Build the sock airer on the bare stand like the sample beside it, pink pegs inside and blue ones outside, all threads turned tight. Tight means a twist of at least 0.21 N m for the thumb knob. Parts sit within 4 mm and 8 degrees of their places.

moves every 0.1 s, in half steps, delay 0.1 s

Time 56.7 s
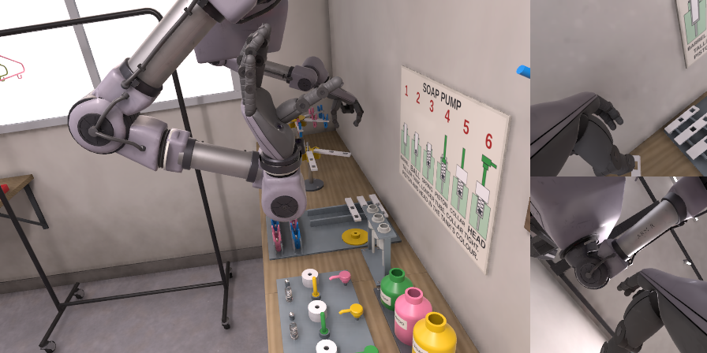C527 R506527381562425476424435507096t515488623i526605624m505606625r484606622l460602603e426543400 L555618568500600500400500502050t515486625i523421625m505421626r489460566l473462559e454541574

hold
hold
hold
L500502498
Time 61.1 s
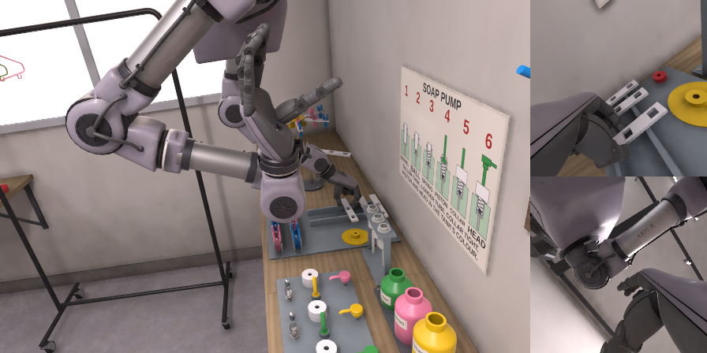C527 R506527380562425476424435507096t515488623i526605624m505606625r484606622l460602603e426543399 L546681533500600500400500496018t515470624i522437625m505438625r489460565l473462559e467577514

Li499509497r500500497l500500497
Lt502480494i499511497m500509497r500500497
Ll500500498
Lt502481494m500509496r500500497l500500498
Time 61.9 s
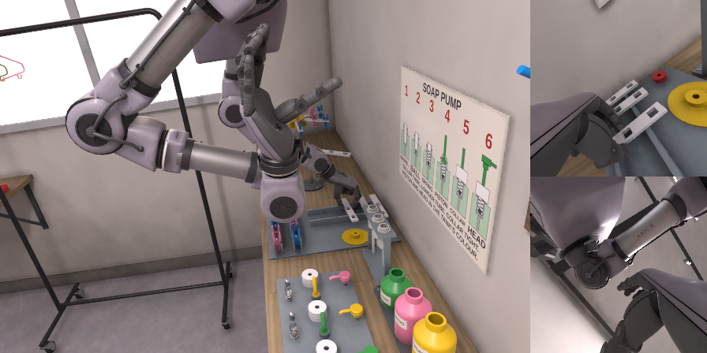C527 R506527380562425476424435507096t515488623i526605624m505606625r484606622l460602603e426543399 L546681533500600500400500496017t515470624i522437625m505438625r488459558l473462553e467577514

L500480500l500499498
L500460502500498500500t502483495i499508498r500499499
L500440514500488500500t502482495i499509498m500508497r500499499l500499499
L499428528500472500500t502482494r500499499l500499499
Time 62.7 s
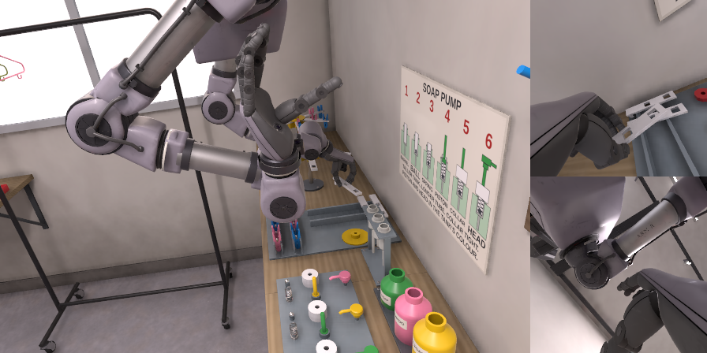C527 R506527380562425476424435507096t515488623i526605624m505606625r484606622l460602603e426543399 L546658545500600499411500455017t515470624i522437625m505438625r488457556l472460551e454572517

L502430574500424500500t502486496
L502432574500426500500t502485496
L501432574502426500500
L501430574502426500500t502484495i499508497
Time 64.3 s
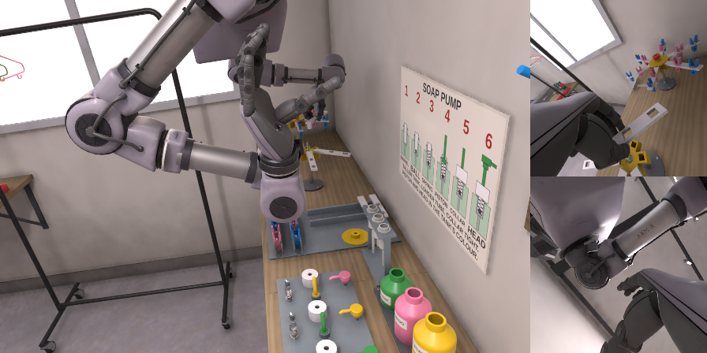C527 R506527380562425476424435507096t515488623i526605624m505606625r484606622l460602603e426543399 L529624607501600500586499450017t515470624i522437625m505438625r488457556l472460551e475557567

L461572547500430500500
L465570542500434500500
L475560531502456500500
L486554516502476502500
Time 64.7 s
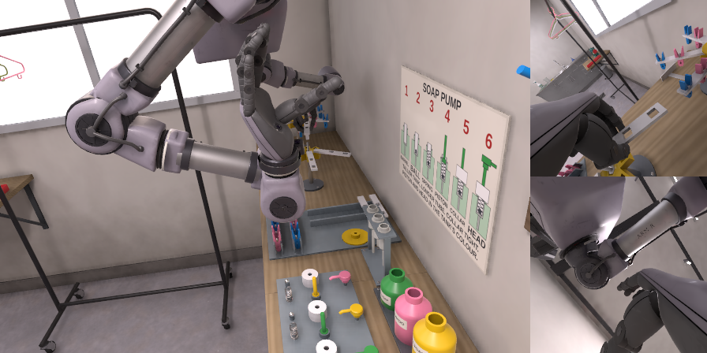C527 R506527380562425476424435506096t515488623i526605624m505606625r484606622l460602603e426543399 L522639616501600500600499493017t515470624i522437625m505438625r488457556l472460551e487559566

L494536503500492502500
L498516500500498500500
hold
hold
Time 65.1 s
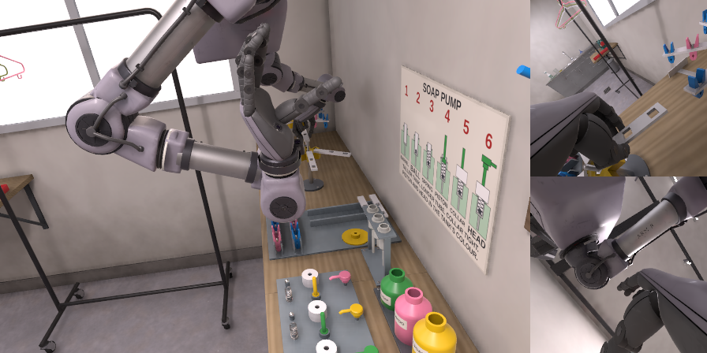C527 R506527380562425476424435506096t515488623i526605624m505606625r484606622l460602603e426543399 L521643617501600500600499496017t515470624i522437625m505438625r488457556l472460551e492561564

hold
hold
L500500500
L500502498504500504500
L498506496507498505500
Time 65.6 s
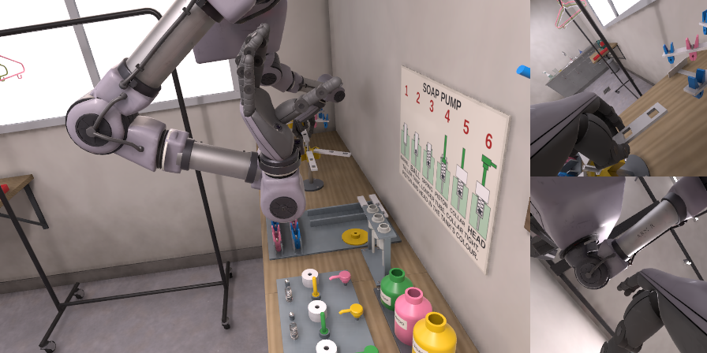C527 R506527380562425476424435506096t515488623i526605624m505606625r484606622l460602603e426543399 L521643616499600502600501496017t515470624i522437625m505438625r488457556l472460551e492561563

L499510494506498503500
L498508500
L500506502
L502506502
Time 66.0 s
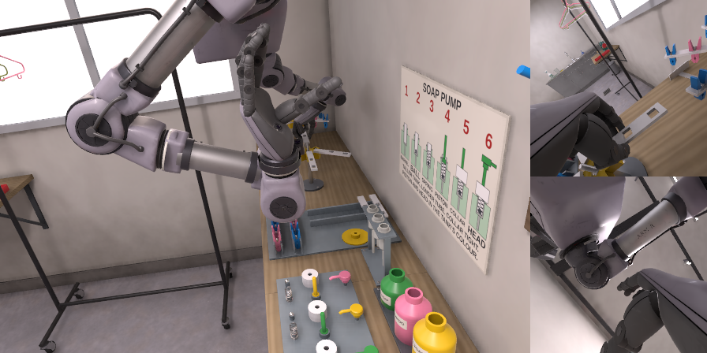C527 R506527380562425476424435506096t515488623i526605624m505606625r484606622l460602603e426543399 L521644616498600504600502497017t515470624i522437625m505438625r488457556l472460551e493562562

L504508500498500500500
L500510500
L498512500498500500500
L498514498
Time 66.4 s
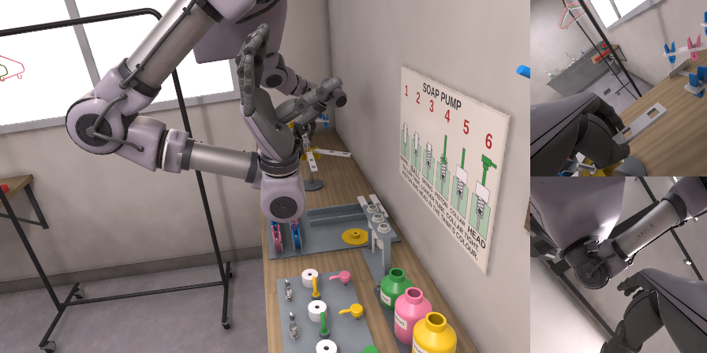C527 R506527380562425476424435506096t515488623i526605624m505606625r484606622l460602603e426543399 L521647616498600503600502497017t515470624i522437625m505438625r488457556l472460551e496563561

L502512500498500500500
L500512500
L500512498
L500510498498500500500
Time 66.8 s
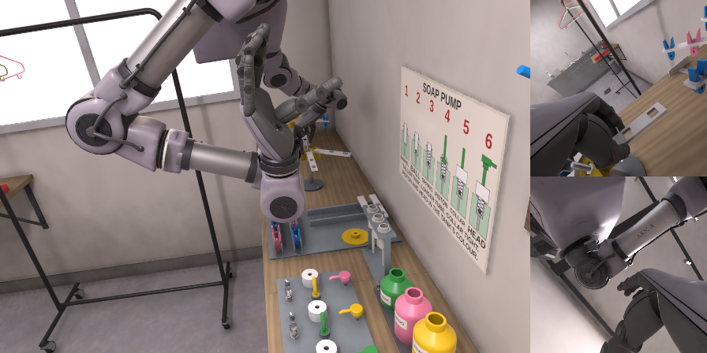C527 R506527380562425476424435506096t515488623i526605624m505606625r484606622l460602603e426543399 L521649616498600502600502497017t515470624i522437625m505438625r488457556l472460551e499563560

L502506498
L502504498
hold
hold
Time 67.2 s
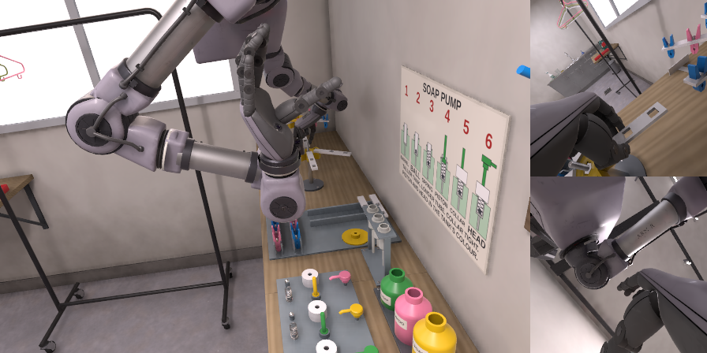C527 R506527380562425476424435506096t515488623i526605624m505606625r484606622l460602603e426543399 L521650616498600501600502497017t515470624i522437625m505438625r488457556l472460551e501563560

hold
L500500498t501487497i499507498m500505498
L500498498t500496499i500503499m500502499
Lt500501500i500499500m500499500
hold
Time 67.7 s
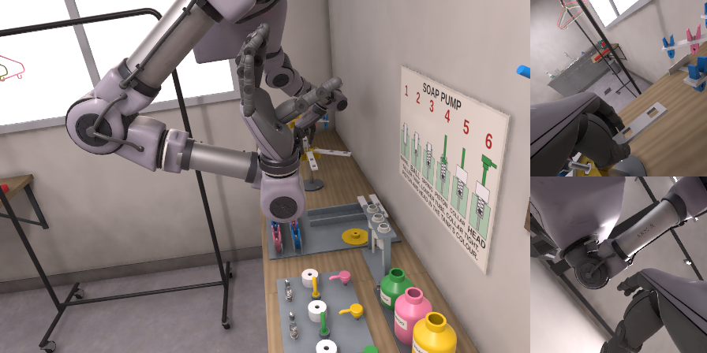C527 R506527380562425476424435506096t515488623i526605624m505606625r484606622l460602603e426543399 L521649616498600501600502497020t516471624i522436625m505437625r488457556l472460551e500563560

Lt500501500i500499500m500499500
L500494500i500499500m500499500
L500478500t500503500i500497500m500497500
L504462498500504500500t500506500i501493500m500493500r500501503l500501502
L520456480500524500500t500509500i501491500m500490500r500501505l500501504
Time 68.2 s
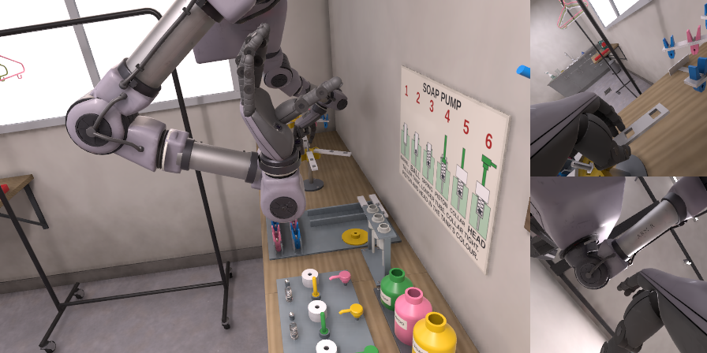C527 R506527380562425476424435507096t515488623i526605624m505606625r484606622l460602603e426543399 L521647616498600501600502496024t515473624i522434626m505435625r488457556l472460551e496563561

L538460459500546500500t500511500i501489500m500488500r500501505l500501504
L552470442498562500500t500509500i501492500m500491500r500501506l500501505
L555478439498568500500r500501505l500501504
L557486433498574500500r500501504l500501504
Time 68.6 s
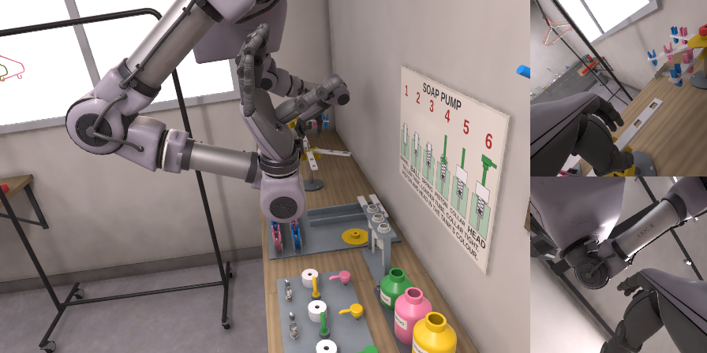C527 R506527380562425476424435506096t515488623i526605624m505606625r484606622l460602603e426543399 L529639608498600502593502463048t515485624i523422626m505422626r489459563l473462556e486566556

L552494430500574500500
L550498426500572498500
L552500424500574498500r500500501
L550502424500574500500
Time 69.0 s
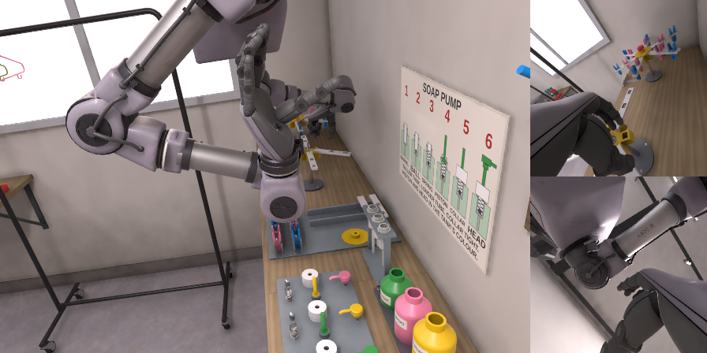C527 R506527380562425476424435506096t515488623i526605624m505606625r484606622l460602603e426543400 L540637593500600502562501422050t515486624i523421626m505421626r489460565l473462559e479573543

L548502426500572500500
L548502426500572500500
L546502424498574498500
L537508423498572498500
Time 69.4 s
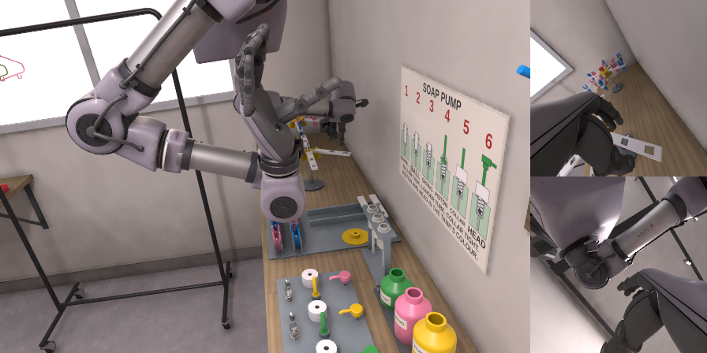C527 R506527380562425476424435507096t515488623i526605624m505606625r484606622l460602603e426543400 L551637575500600501507501400050t515486624i523421626m505421626r489460566l473462559e474576530

L528516424500572500500
L516536428500572500500
L508554433498572500500
L503562437498572498500
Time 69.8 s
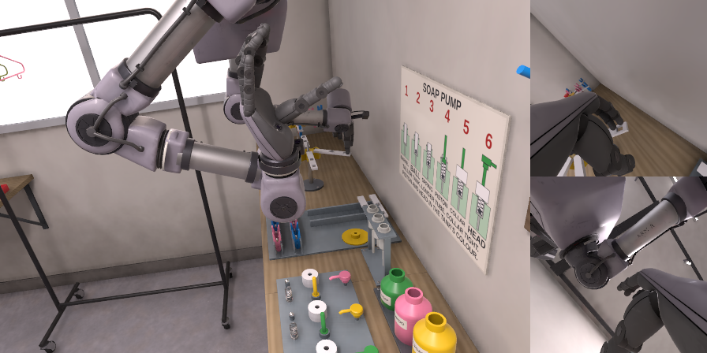C527 R506527380562425476424435507096t515488623i526605624m505606625r484606622l460602603e426543400 L555642562500600501463501407050t515486624i523421626m505421626r489460566l473462559e467576520

L505564437498574498500
L503566437498572500500
L505566437498572500500
L505564437498572498500
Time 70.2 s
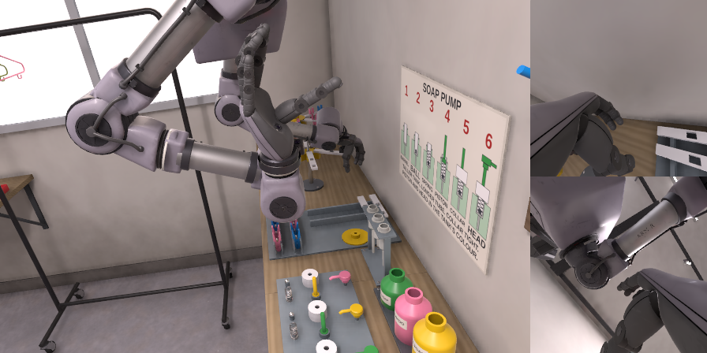C527 R506527380562425476424435507096t515488623i526605624m505606625r484606622l460602603e426543399 L556657547500600501417500444050t515486624i523421626m505421626r489460566l473462559e464576515

L503566439498572498500
L504564443498568500500
L504560449498558500500
L504558467498538500500
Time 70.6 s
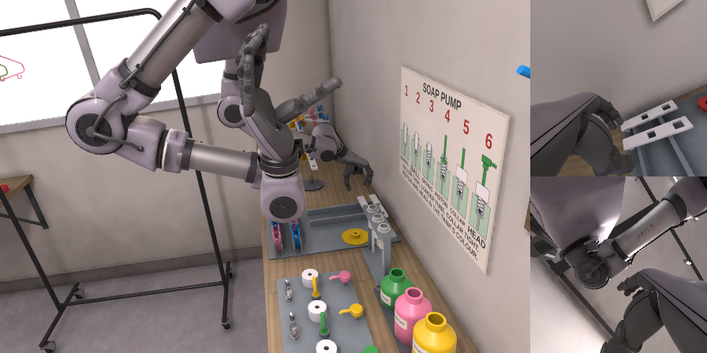C527 R506527380562425476424435506096t515488623i526605624m505606625r484606622l460602603e426543399 L557670535500600501401500489050t515486624i523421626m505421626r489460566l473462559e468577514

L501552488498516500500
L500532498
L500516500
L500504500
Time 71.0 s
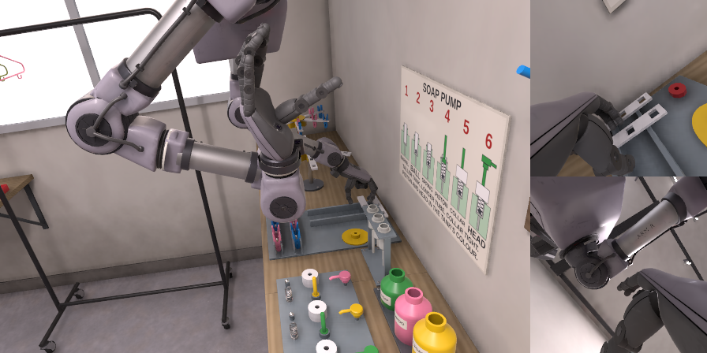C527 R506527380562425476424435506096t515488623i526605624m505606625r484606622l460602603e426543399 L558677533500600500400500496050t515486624i523421626m505421626r489460566l473462559e473578514

hold
hold
hold
L500508500500502500500
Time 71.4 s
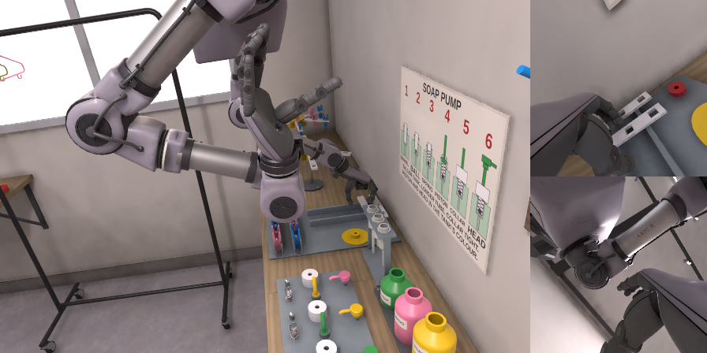C527 R506527380562425476424435507096t515488623i526605624m505606625r484606622l460602603e426543399 L557677533500600500400500496050t515486624i523421626m505421626r489460566l473462559e473578514

L500514500
L502512500
L500510500
hold
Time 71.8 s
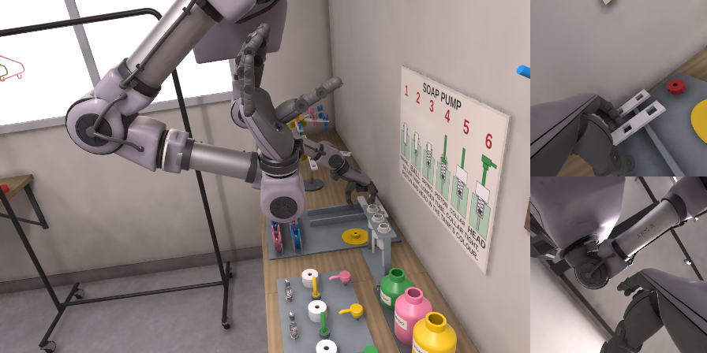C527 R506527380562425476424435507096t515488623i526605624m505606625r484606622l460602603e426543399 L558680533500600500400500497050t515486624i523421626m505421626r489460566l473462559e475579514

hold
hold
L498502498t500496500i500504500m500504500
L496502498t500493500i499507500m500507500
L496504498t500490500i499510500m500510500
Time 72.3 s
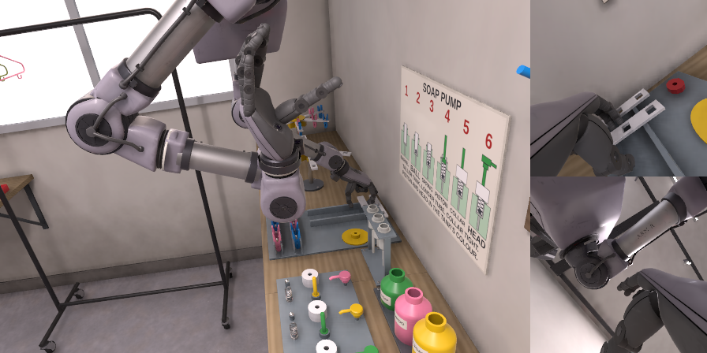C527 R506527380562425476424435507096t515488623i526605624m505606625r484606622l460602603e426543399 L557680533500600500400500497044t515483624i523424626m505424626r489460566l473462559e475579514

Lt500489500i499511500m500511500
Lt500489500i499511500m500511500
Lt500490500i499506500m500506500
Lt500497500i500505500m500505500
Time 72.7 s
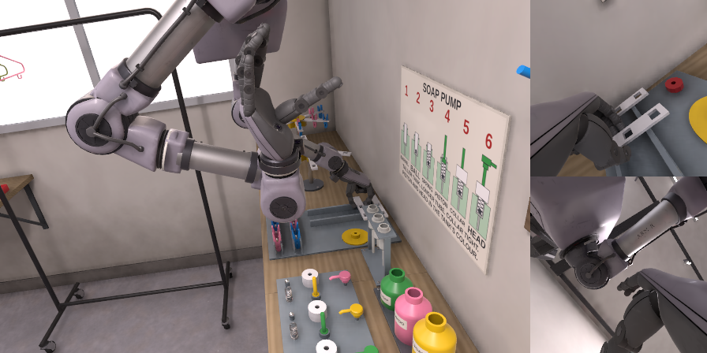C527 R506527380562425476424435507096t515488623i526605624m505606625r484606622l460602603e426543399 L557680533500600500400500497020t515471625i522436626m505436626r489460566l473462559e476579514

Lt500497499i500504499m500503499
Lt501488496i499509497m500508497r500500498l500500498
Lt502479493i499511496m500510495r500500497
Lt502481494i499509497m500508496l500500497
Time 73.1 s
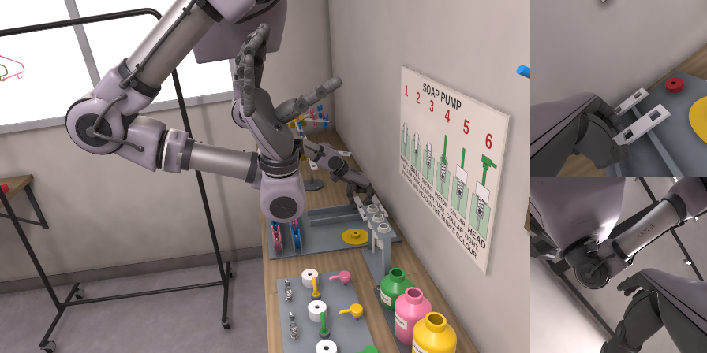C527 R506527380562425476424435507096t515488623i526605624m505606625r484606622l460602603e426543399 L557680533500600500400500497017t515470624i522439625m505439625r489460564l473462557e476579514

Li499510497m500509496r500500497
Lm500508497r500500497l500500498
Lt502483495i499509497l500500498
Lr500500497l500500498
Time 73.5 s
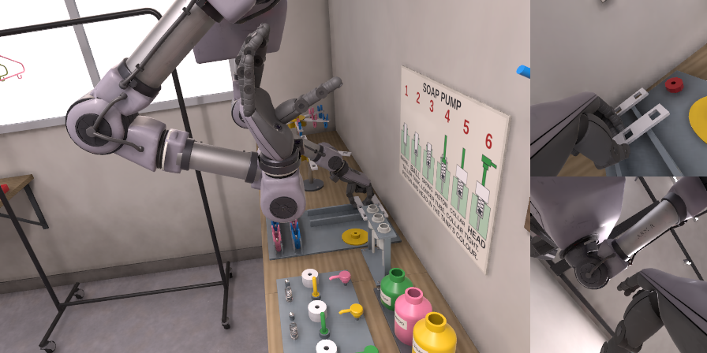C527 R506527380562425476424435507096t515488623i526605624m505606625r484606622l460602603e426543399 L557680533500600500400500497017t515470624i522438625m505438625r489460561l473462555e476579514

Lt501484495l500499498
Lt501485495m500507497r500499497l500499498
Lt501485496i499508498r500499497l500499498
L500498500l500499498
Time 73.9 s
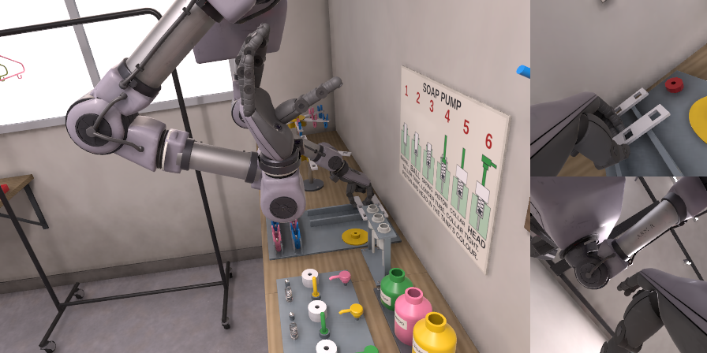C527 R506527380562425476424435507096t515488623i526605624m505606625r484606622l460602603e426543399 L557680533500600500400500497017t515471624i522439625m505438625r488459558l473461552e476579514

L500482500
L500462502t502485496r500499499l500499499
L497444512500492500500t502486496m500506498
L493436525500478500500t502487497i499507498r500499499
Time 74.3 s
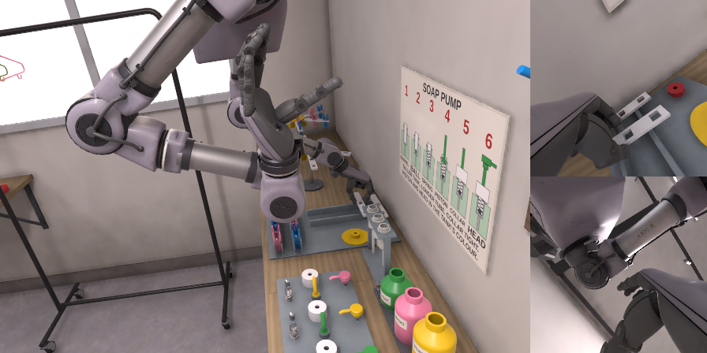C527 R506527380562425476424435507096t515488623i526605624m505606625r484606622l460602603e426543399 L557673534500600500400500495017t515471624i522439626m505438625r488458556l472460551e470578515

L487434548498458500500t501488497m500505498
L482436569498442500500
L481438581500434500500t501489497i500506498
L479436583500430500500
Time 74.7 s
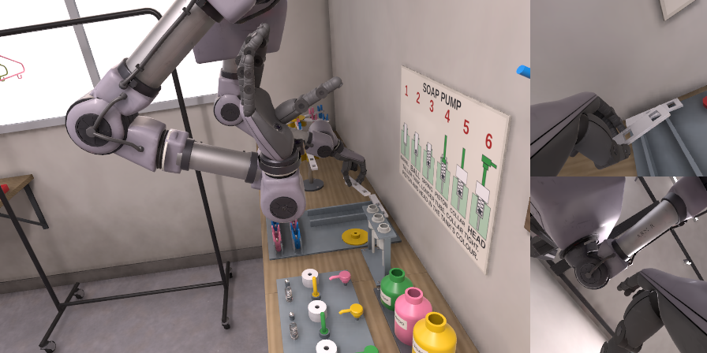C527 R506527380562425476424435507096t515488623i526605624m505606625r484606622l460602603e426543399 L553660547500600499409499459018t515471624i522438626m505438625r488457555l472460551e461575519

L481436581500428500500t501490497m500504498
L481438583500428500500
L481440581500430500500t501489497
L479438581500432502500t502486496i499507498m500506498
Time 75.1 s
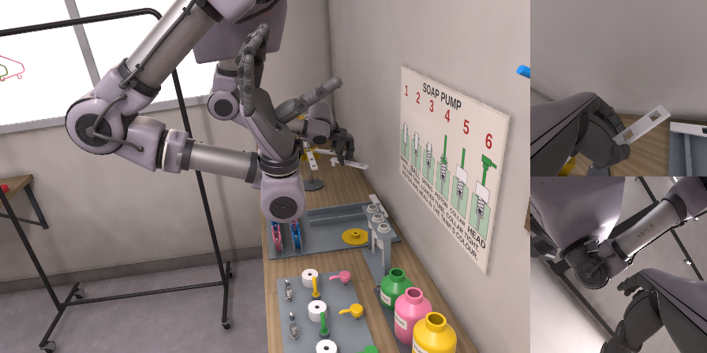C527 R506527380562425476424435507096t515488623i526605624m505606625r484606622l460602603e426543399 L550647564501600498440499420018t515471624i522439626m505438625r488457555l472460551e458573527

L479438581500430502500t502485496i499508498
L479442583500430502500
L478456587500430502500
L477470593500430502500t501486496
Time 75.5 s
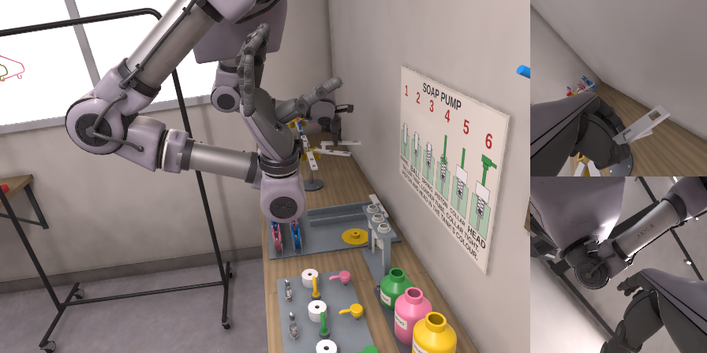C527 R506527380562425476424435507096t515488623i526605624m505606625r484606622l460602603e426543399 L545635581501600499486499401017t515470624i522438626m505438625r488457555l472460551e462570540

L477490595500430500500
L477504597498430500500t501488497i499508497
L477520593498434502500i499507497
L481528581500442502500
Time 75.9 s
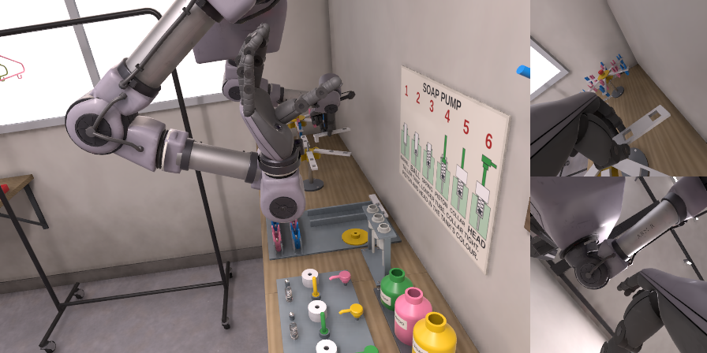C527 R506527380562425476424435506096t515488623i526605624m505606625r484606622l460602603e426543399 L540635601502600498534498406017t515471624i522439626m505438625r488457555l472460551e471566553

L487536548500462500500m500505498
L493540523500482500500t502486496m500506498
L497530506t502485496i499508498
L500514500
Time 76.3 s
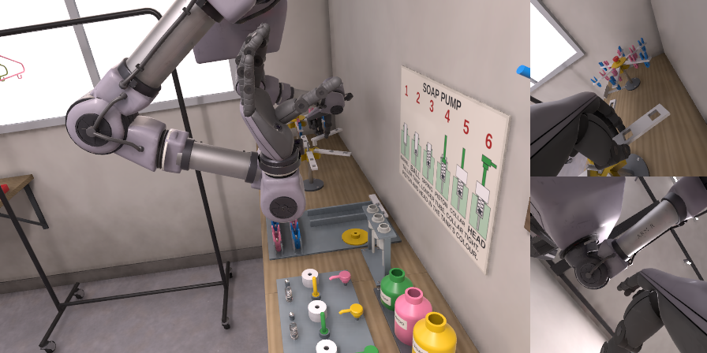C527 R506527380562425476424435507096t515488623i526605624m505606625r484606622l460602603e426543399 L538642607502600499550498414017t515471624i522438625m505438626r488457555l472460551e479568553

hold
Lt502486496
hold
Lt501488497i499507498
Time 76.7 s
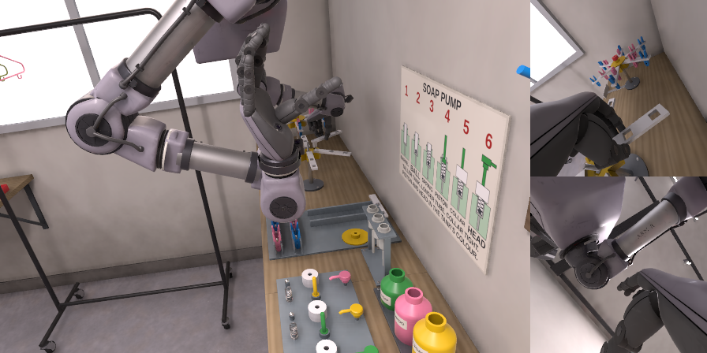C527 R506527380562425476424435507096t515488623i526605624m505606625r484606622l460602603e426543399 L538642607502600499550498413017t515471624i522438626m505438626r488457555l472460551e479568553

hold
Lm500505498
Lt501489497
L500502500502498500500
L500504500506498499500
L500506500
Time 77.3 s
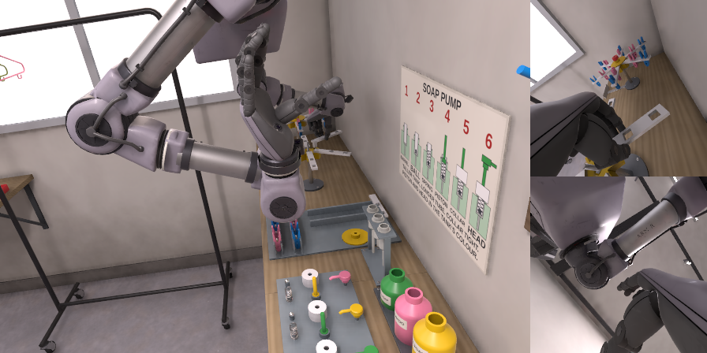C527 R506527380562425476424435506096t515488623i526605624m505606625r484606622l460602603e426543399 L539643607502600501551499414018t515471624i522438626m505438626r488457555l472460551e479568552

L500508500
L502508502
L502508500
L502508498
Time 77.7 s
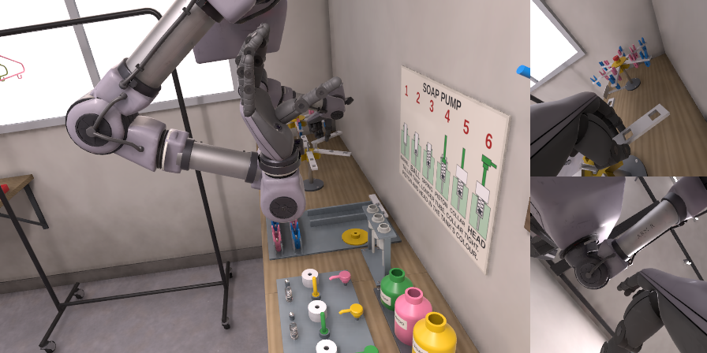C527 R506527380562425476424435507096t515488623i526605624m505606625r484606622l460602603e426543399 L539644608502600501551500414018t515471624i522438626m505438626r488457555l472460551e480569551

L500510500
L500510500498500502500
L500510500
L500512500
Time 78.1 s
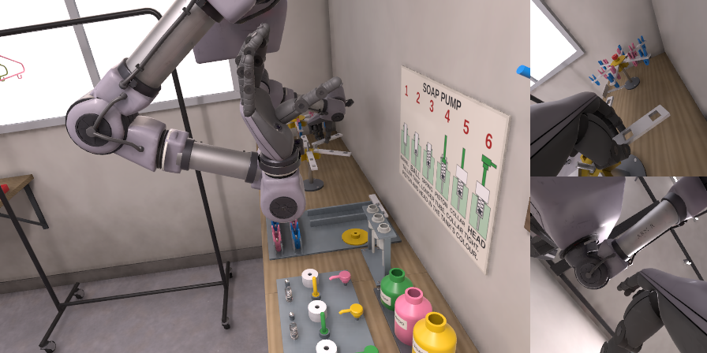C527 R506527380562425476424435507096t515488623i526605624m505606625r484606622l460602603e426543399 L539646607501600501551500414018t515471624i522438626m505438626r488457555l472460551e482570550

L498512500
L498512500498500502500
L500510500
hold
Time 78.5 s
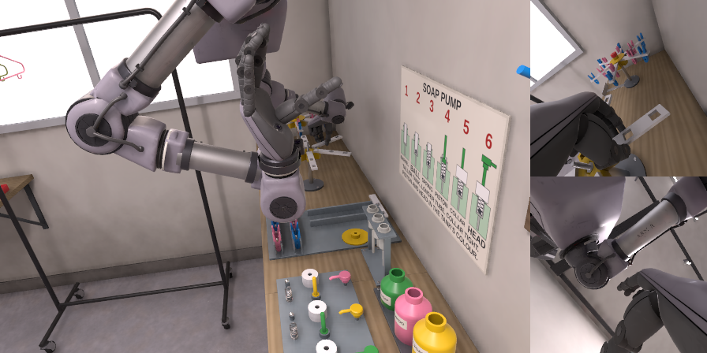C527 R506527380562425476424435507096t515488623i526605624m505606625r484606622l460602603e426543399 L538649607500600500551500414018t515471624i522438626m505438626r488457555l472460551e484570549

hold
hold
Lt501491497i500505498m500504498
L500498500t500496499i500502499m500502499
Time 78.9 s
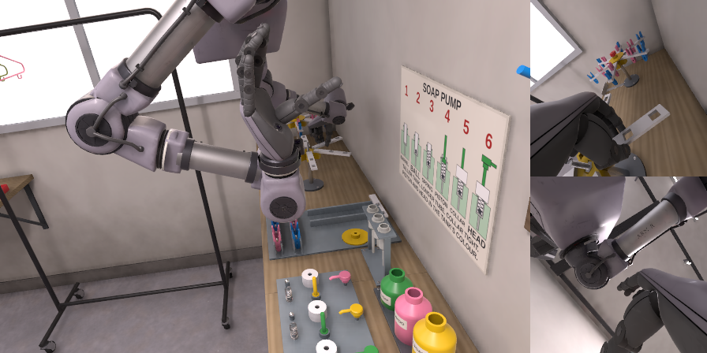C527 R506527380562425476424435507096t515488623i526605624m505606625r484606622l460602603e426543399 L539649607500600500551500414018t515471624i522438626m505438626r488457555l472460551e484570549

Lt500500501i500499500m500499500
Lt500501500
Li500499500m500499500
L500494500t500500499i500499500m500499500
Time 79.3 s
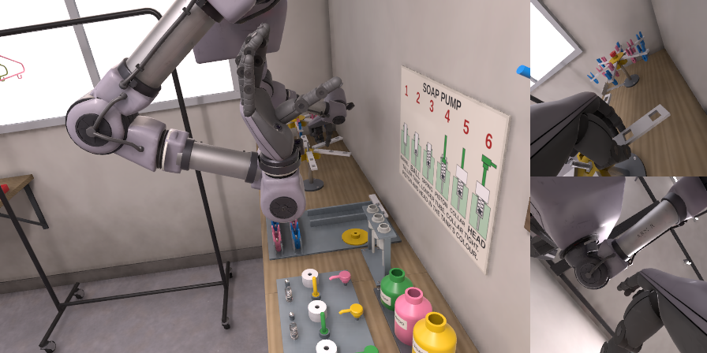C527 R506527380562425476424435507096t515488623i526605624m505606625r484606622l460602603e426543399 L539649607500600500551500414021t515473624i522437626m505437626r488457555l472460551e483570549

L500478500500502500500t500502500i500498500m500498500
L503464494500506500500t500506500i501493500m500493500r500501502l500501502
L522466467500526500500t500508500i501490500m500490500r500501505l500501504
L541476435500548500500t500510500i501489500m500489500r500501505l501502505
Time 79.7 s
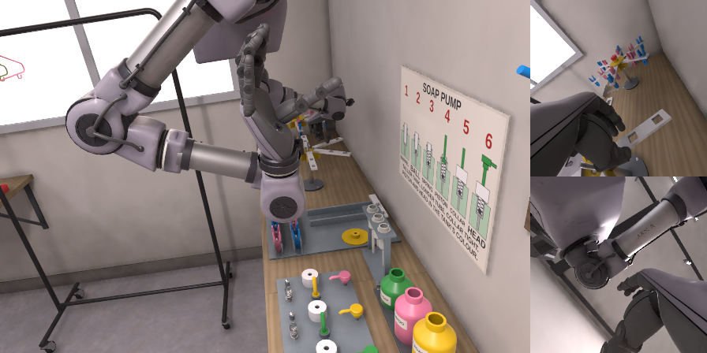C527 R506527380562425476424435506096t515488623i526605624m505606625r484606622l460602603e426543399 L542643603500600500539500408036t515479624i523429626m505429626r488458559l473461554e479569550

L556490411500564500500t500511500i501489500m500489500r500501505l500502505
L560498407500570500500t500511500i501490500m500489500r500501505l500501504
L563500402500574500500t500511500i501489500m500489500r500501505l500500503
L559500405500572500500t500511500i501489500m500489500
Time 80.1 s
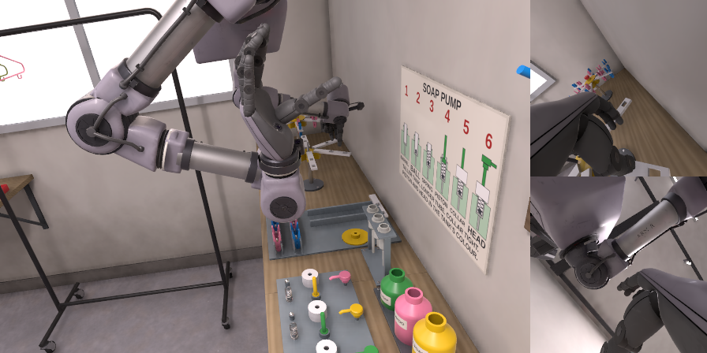C527 R506527380562425476424435506096t515488623i526605624m505606625r484606622l460602603e426543400 L554642583500600500490500400062t515492624i524415626m505415626r489460565l473462559e475574538

L559502403500572500500t500512500i501489500m500489500l500500501
L553506401498574498500t500512500i501489500m500489500
L533520402498574498500t500511500i501489500m500489500
L515540404500576498500t500510499m500489500
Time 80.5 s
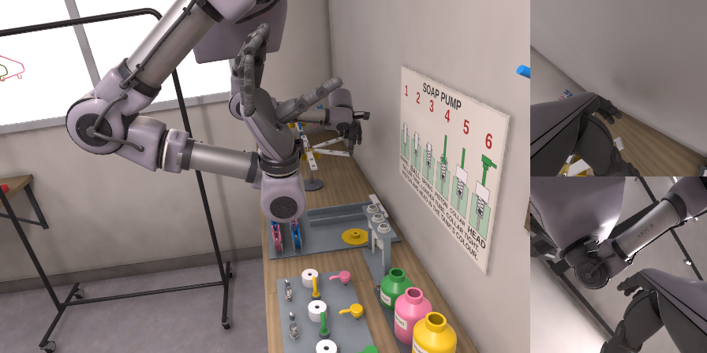C527 R506527380562425476424435506096t515488623i526605624m505606625r484606622l460602603e426543400 L563643566500600500447500415089t515506624i525402626m505403626r489460566l473462559e472577526

L500562409500574500500i501493498m500491499
L494576414498574500500
L490580417498574498500
L489582419498574498500
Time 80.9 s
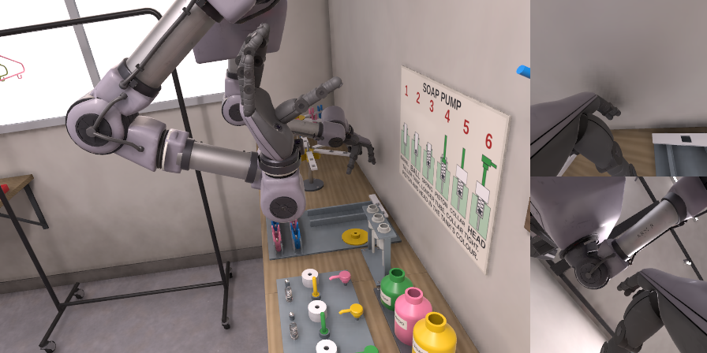C527 R506527380562425476424435506096t515488623i526605624m505606625r484606622l460602603e426543400 L562657547500600501411500454096t515512623i525399626m505394625r489460566l473462559e468577518

L489580423498568500500
L492576432498560500500
L495568456498540500500
L498556480498518498500
